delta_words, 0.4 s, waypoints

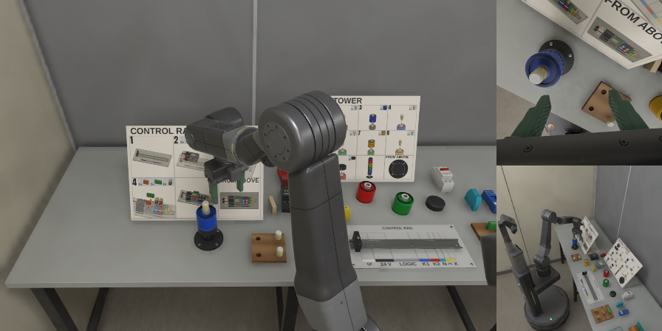R -55 734 761, -1 100 0, 80 1 60, 74. Base. Camera 918, 0 64 77, 100 0 0

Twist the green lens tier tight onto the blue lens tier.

R right 141 down 13 away 30 ccw 5 B500500500
